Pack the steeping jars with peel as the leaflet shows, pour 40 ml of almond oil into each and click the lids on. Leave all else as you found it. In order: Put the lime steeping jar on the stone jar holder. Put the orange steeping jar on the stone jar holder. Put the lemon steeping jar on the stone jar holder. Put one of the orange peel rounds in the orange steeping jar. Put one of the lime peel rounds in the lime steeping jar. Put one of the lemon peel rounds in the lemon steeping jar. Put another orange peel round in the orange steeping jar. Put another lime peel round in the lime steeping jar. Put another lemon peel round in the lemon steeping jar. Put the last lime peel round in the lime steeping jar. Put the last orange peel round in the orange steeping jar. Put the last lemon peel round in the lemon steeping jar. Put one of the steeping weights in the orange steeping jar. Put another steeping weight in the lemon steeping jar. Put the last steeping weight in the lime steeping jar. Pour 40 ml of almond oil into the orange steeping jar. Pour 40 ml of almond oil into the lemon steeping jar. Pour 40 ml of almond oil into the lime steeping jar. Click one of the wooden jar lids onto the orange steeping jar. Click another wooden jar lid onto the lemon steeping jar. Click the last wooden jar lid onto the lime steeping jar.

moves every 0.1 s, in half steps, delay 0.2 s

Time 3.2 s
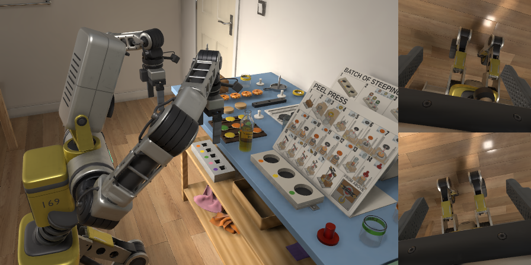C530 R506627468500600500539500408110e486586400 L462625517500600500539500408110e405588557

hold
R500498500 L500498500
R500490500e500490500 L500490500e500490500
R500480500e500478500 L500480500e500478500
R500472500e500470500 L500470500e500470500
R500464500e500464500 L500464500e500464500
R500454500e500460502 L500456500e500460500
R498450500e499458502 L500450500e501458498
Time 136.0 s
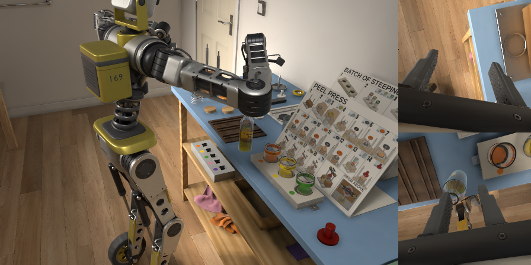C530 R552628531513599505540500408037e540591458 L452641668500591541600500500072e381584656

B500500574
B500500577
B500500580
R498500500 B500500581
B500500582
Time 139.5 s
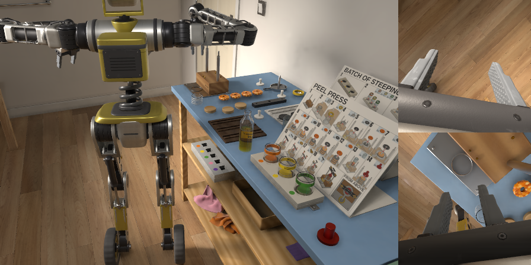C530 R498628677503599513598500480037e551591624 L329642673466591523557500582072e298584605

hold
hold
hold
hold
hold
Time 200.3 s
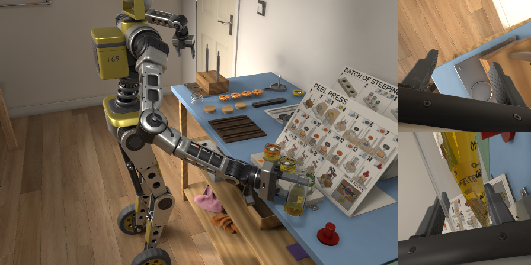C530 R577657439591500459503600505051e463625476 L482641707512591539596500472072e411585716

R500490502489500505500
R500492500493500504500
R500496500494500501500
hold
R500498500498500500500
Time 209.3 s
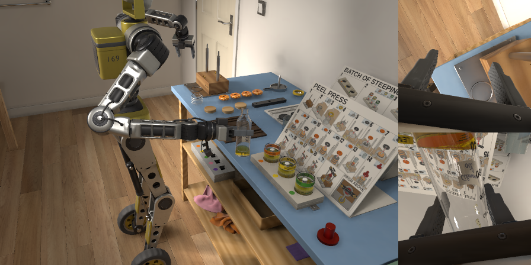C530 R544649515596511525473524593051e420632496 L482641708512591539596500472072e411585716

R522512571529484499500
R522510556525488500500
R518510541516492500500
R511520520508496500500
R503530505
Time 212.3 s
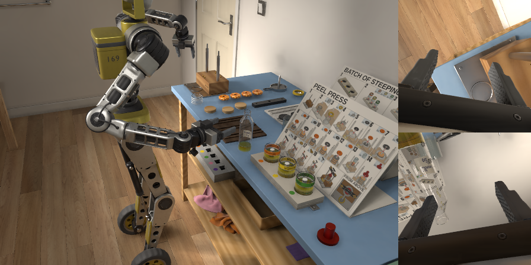C530 R523655538567504574426496567082e416635503 L482641708512591539596500472072e411585716

R457502552503448503496
R460500555502448501500
R462500557502448501500
R467500558503448503500
R472500561503448503500
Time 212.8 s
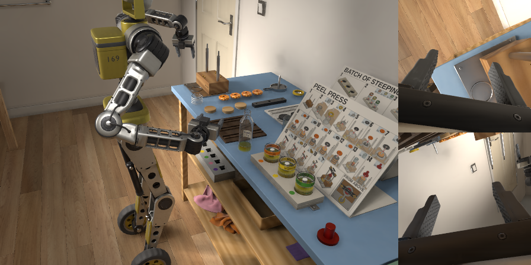C530 R512656551528503596404493528074e426634493 L482641708512591539596500472072e411585716

R474500560503448503500
R475500558501448504500
R479502557496452501500
R481502556489460499500
R485506555475474492500
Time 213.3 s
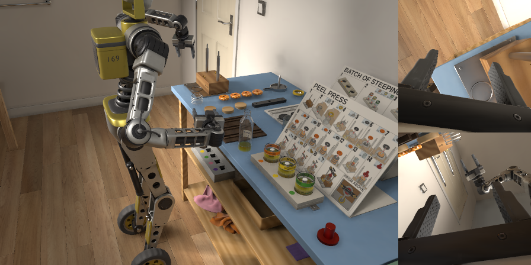C530 R504656568479501598403489479074e448638487 L482641708512591539596500472072e411585716

R489512556461488483500
R493514555454496478500
R497512554451498477500
R503512553453498477500
R507512552453498477500
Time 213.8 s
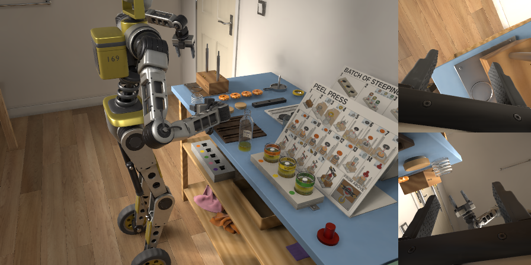C530 R500659583463534586407491464074e466638486 L482641708512591539596500472072e411585716

R510510551453498477500
R514508550454498478500
R518508547454498478500
R522506546454496478500e577520611
R526506545454496478500
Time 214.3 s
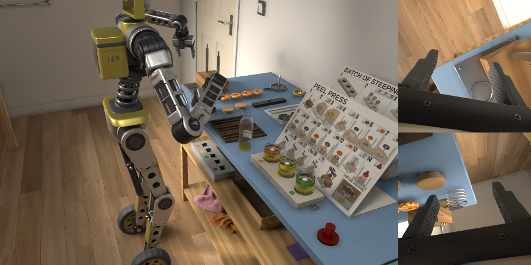C530 R503662598473575560407495465074e489640497 L482641707512591539596500472072e411585716

R526506547453496477500
R526504545453496477500e574470618
R527502543455496478500e572448610
R526500537460496481500e556444595
R520500530468498485500e538450579
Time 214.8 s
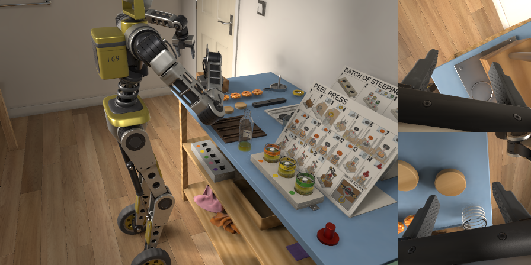C530 R510664611493599515407499462074e514636536 L482641708511591539596500472072e411585716

R510500516482500492500e519470545
R503500503495500497500
hold
R498500500
hold
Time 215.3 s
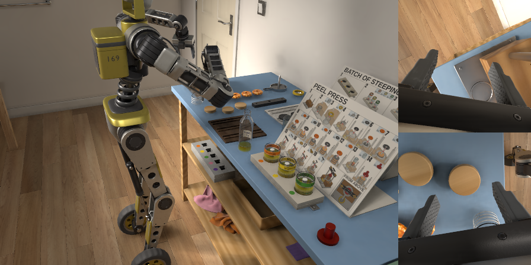C530 R513664615500600499408500462074e519629547 L482641707512591539596500472072e411584716

hold
R500514500e505494495
R500532502e510488491
R500546502e512486491
R500554502e504496491
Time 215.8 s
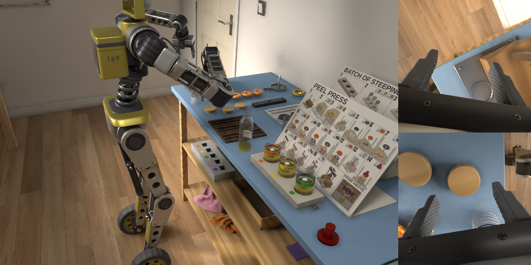C530 R513667616500600500408500461074e520627546 L482641708512591539596500472072e411584716

R500548500e496506493
R500536500500500500469
R500520500
hold
R500502500
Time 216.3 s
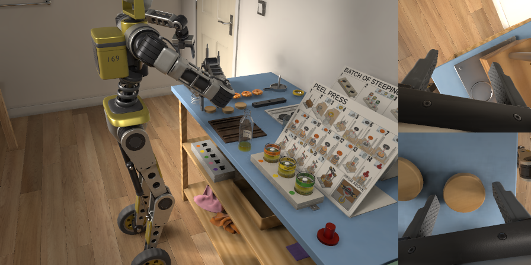C530 R513678616500600500408500461074e520628545 L482641708512591539596500472072e411585716

hold
hold
hold
hold
hold
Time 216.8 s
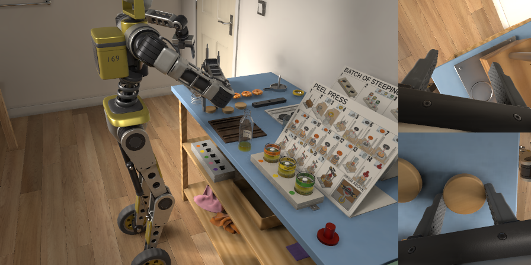C530 R513679616500600500408500461054e520628544 L482641708512591539596500472072e411585716

R505484495
R512466489
R530450472
R548442453
R558438442
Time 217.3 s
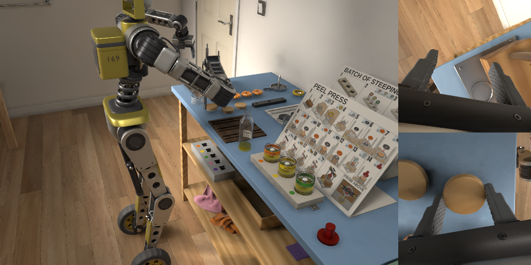C530 R515673614500600500408500461054e521627543 L482641708512591539596500472072e411585716

R560436442e523452443
R561436440e523442441
R560440436e514446441
R558450428e503458435
R557462420e493468432
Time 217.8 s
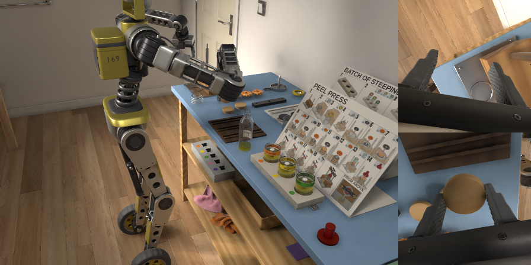C530 R531656598500600500408500461054e527614529 L482641708512591539596500472072e411585716

R555476412e484476426
R551488407
R548496404
R546500402
R546500402
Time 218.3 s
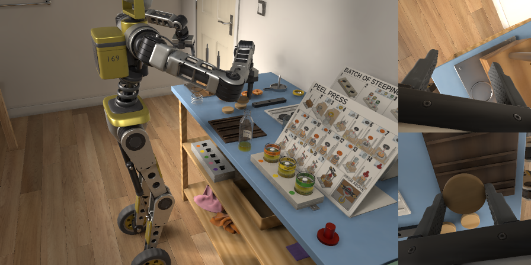C530 R548648571500600500408500461054e523605505 L482641708512591539596500472072e411584716

R546500402
R544500403
R542502401
R535504399
R529506398
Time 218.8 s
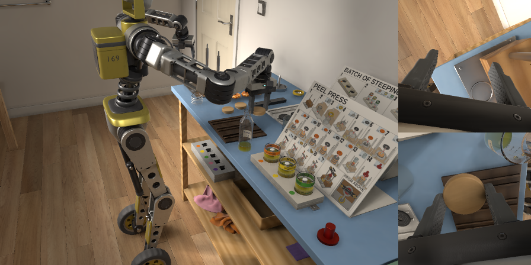C530 R559648547500600500408500461054e516600492 L482641708512591539596500472072e411584716

R520508396
R511510394
R506512398
R504512406
R502516434
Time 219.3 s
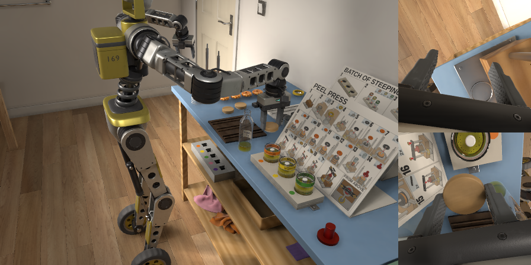C530 R565651515500600500408500461054e503594479 L482641708512591539596500472072e411584716

R501518463
R501512485
hold
hold
hold
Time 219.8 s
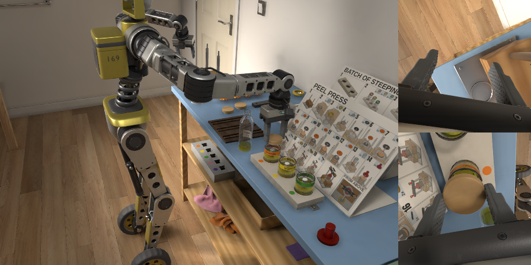C530 R566654505500600500408500461054e500592476 L482641708512591539596500472072e411584716

hold
R498512500
R498522500
R500524498
R500522500
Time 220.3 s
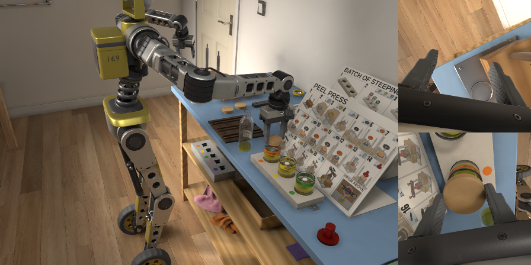C530 R565657505500600500408500461054e500593477 L482641708512591539596500472072e411584716

R500518500
R500514500
R500516500
R500518500
R500522498
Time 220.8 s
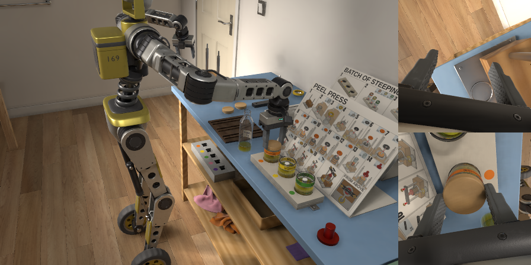C530 R566661505500600500408500461054e500594477 L482641708512591539596500472072e411584716

R500524498
R500526500
hold
hold
R500524500
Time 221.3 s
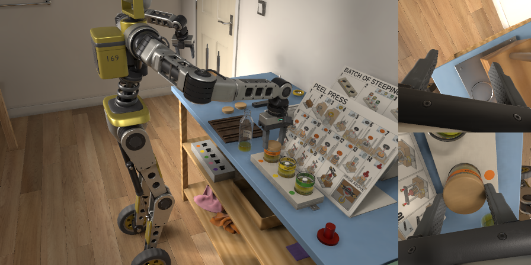C530 R565661505500600500408500461054e501594477 L482641708512591539596500472072e411584716

R500516498
R500506498
R500500500
R500496500
R500490500
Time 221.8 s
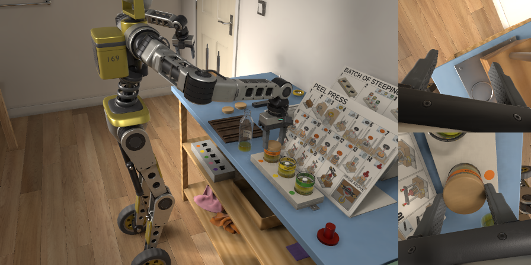C530 R565661505500600500408500461054e500594477 L482641708512591539596500472072e411585716

R500486500
hold
hold
R502498500
hold
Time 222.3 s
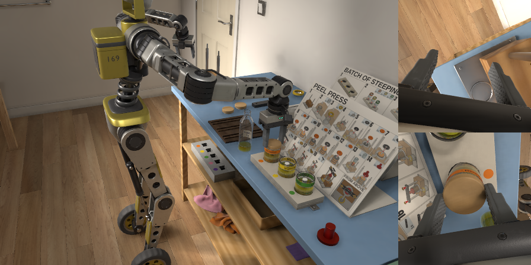C530 R565660505500600500408500461054e500593477 L482641708512591539596500472072e411584716

R500498500
hold
R500502500
R500508500
R500510500
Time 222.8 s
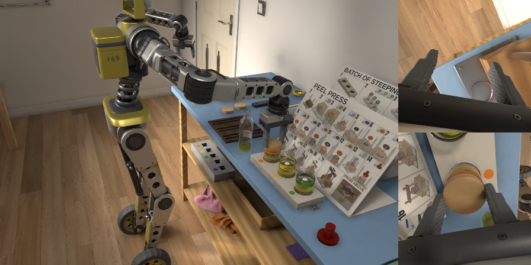C530 R566660505500600500408500461054e500593477 L482641708512591539596500472072e411584716

R500508500
hold
R500502500502500500518
hold
R500502500500500500500
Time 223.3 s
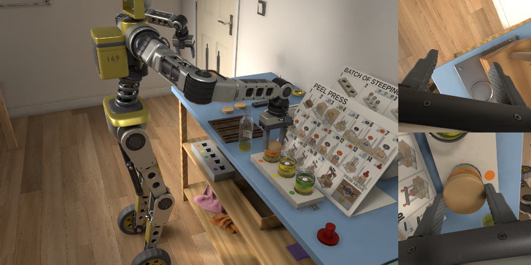C530 R566661505500600500408500461056e500594477 L482641708512591539596500472072e411584716

hold
hold
hold
R500482500
R501468506
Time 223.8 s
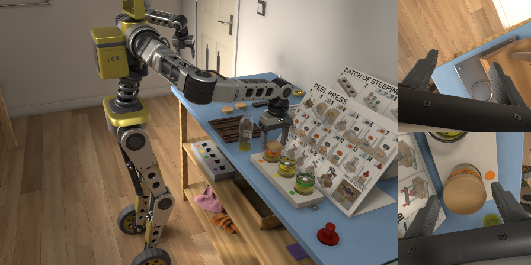C530 R566661505500600500408500461072e500594477 L482641708512591539596500472072e411584716

R505474536500492500500
R509488570500484500500
R514498591500480500500
R512506600500480500500
R507508603500478500500
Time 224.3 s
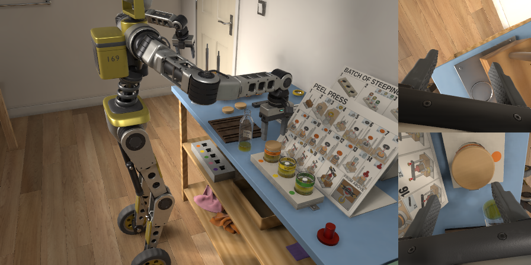C530 R567656516500600500411500454072e503595479 L482641708512591539596500472072e411584716

R499508603500478500500
R490506603500478500500
R484506603500478500503
R478508602500478500500
R473508601500476500500
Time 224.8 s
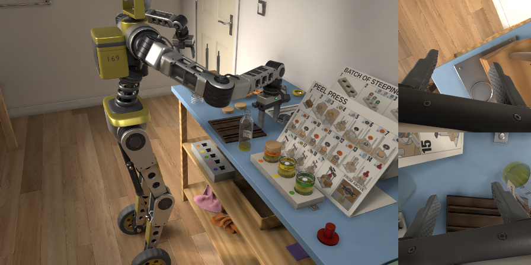C530 R566658547500600500424500435075e517604495 L482641708512591539596500472072e411584716

R471508602500478500500
R471508600500478500500
R469508600500478500500
R469506598502478500500
R462506596502478500500
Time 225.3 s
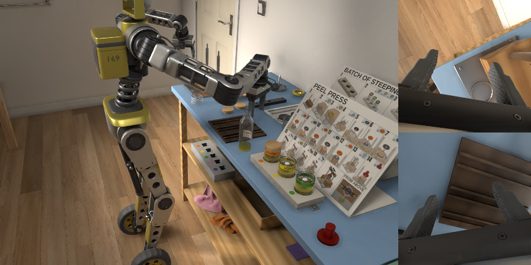C530 R559660573500600500438500421075e523609508 L482641708512591539596500472072e411584716

R455506593500478500500
R448508589500478500500
R443508586500478500500
R440506581500478500500
R442506572500480502500
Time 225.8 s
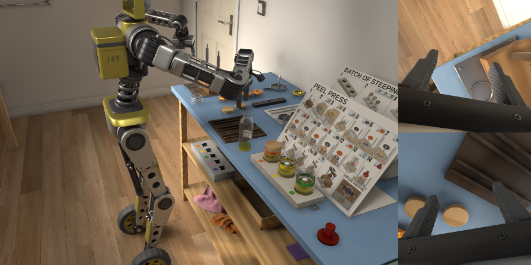C530 R545663601500600500458500409075e528613531 L482641708512591539596500472072e411584716

R456504554502484501500
R470502536502490500500
R486500518
R495500505
hold
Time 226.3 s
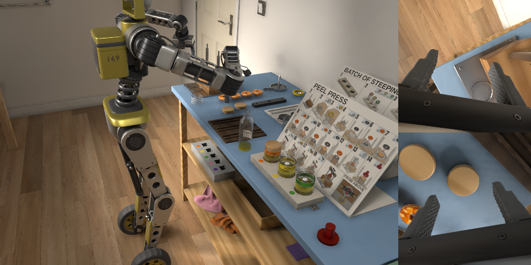C530 R534663614500600500470500405075e528615542 L482641708512591539596500472072e411584716

hold
R502516500
R502534501
R500550502
R500556500
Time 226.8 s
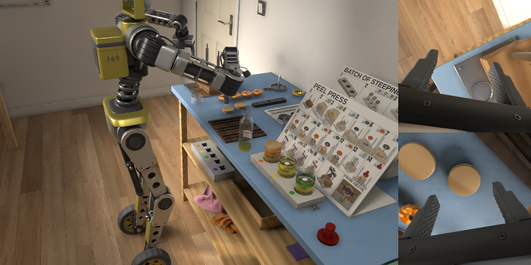C530 R535667614500600500470500405075e527616542 L482641708512591539596500472072e411584716

R500548500
R500536500
R500518500
hold
hold
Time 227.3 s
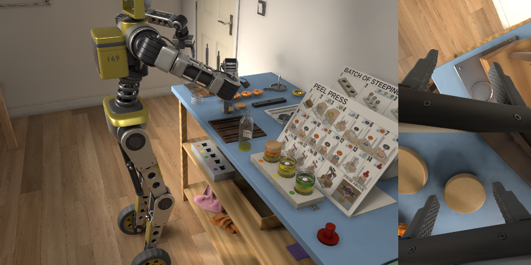C530 R535678614500600500470500405075e525620543 L482641708512591539596500472072e411584716

R500502500500500500469
hold
hold
hold
hold
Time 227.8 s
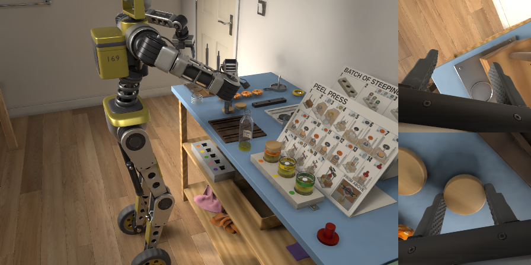C530 R535678614500600500470500405054e525620543 L482641708512591539596500472072e411584716

hold
R503486495
R509468485
R526452465500504500500
R541444442500506500500
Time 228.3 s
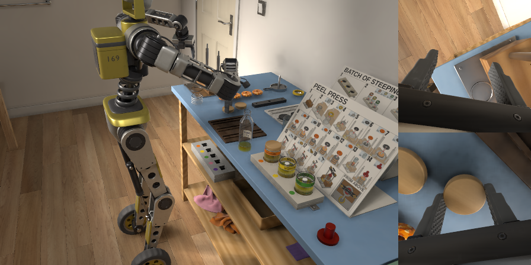C530 R535676614500600500470500405054e525620542 L482641708512591539596500472072e411584716

R549440430498506500500
R552438427498508500500
R552440427500508502500e503472444
R552440425500506500500
R548448418498506500500
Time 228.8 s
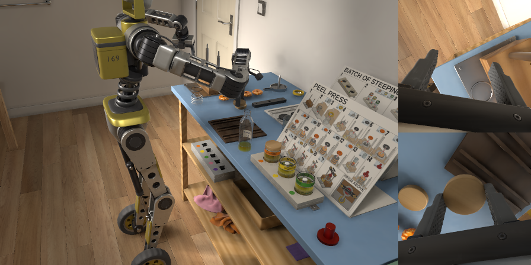C530 R547660597500600500464500407054e528611529 L482641708512591539596500472072e411584716

R546458412498508500500
R543474405500508500500
R539484400500508500500
R535492399500508500500
R532498397500508500500
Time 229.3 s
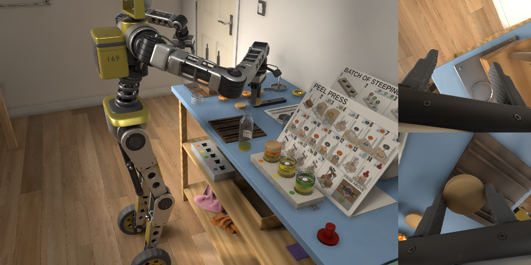C530 R560649572500600500458500409054e526604512 L482641708512591539596500472072e411584716

R532500395500508500500
R530500396498508500500
R530502396498506500500
R532500397500506500500
R530500396500508498500
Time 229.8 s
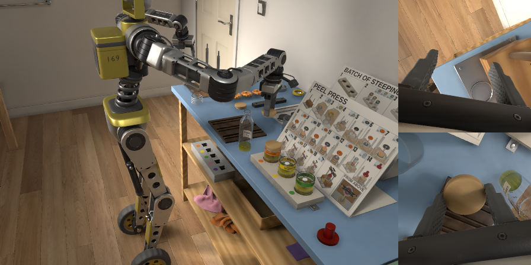C530 R570648541499600500451500413054e516599493 L482641708512591539596500472072e411584716

R526502395498508499500
R519504392498508500500
R511506392500508500500
R502508392500508500500
R496510392500506500500
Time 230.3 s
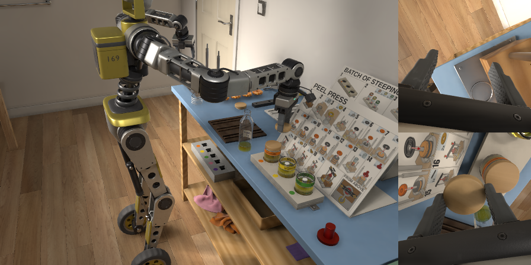C530 R576649511500600500445500417054e509595484 L482641708512591539596500472072e411584716

R495510396500506498500
R493512405500506498500
R494514434498506500500
R497516464
R501512485
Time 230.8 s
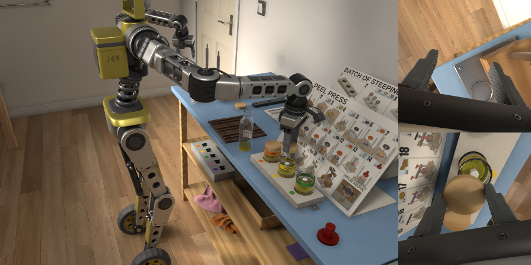C530 R575652485500600500440500420054e503593479 L482641707512591539596500472072e411584716

hold
hold
hold
hold
R498512500
